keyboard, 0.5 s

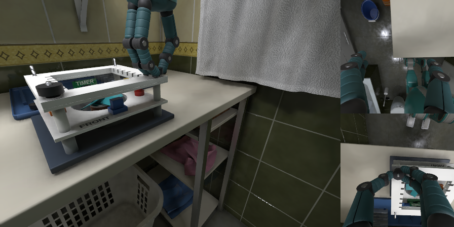R -25 46 289, 1 100 0, -63 0 -77, 14, tips 0 -16 145, 12 15 146, -12 15 146. L -394 -7 -41, 0 100 0, 76 0 64, 126, tips 0 75 145, 12 -74 147, -12 -74 147. Base. Head -40 26. Camera 896, 0 44 90, 100 0 0

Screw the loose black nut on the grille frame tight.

R> d1 f1 s2 i1 e62 x14 thumb 0 5 -4 index 0 -3 -1 middle 0 -3 -1
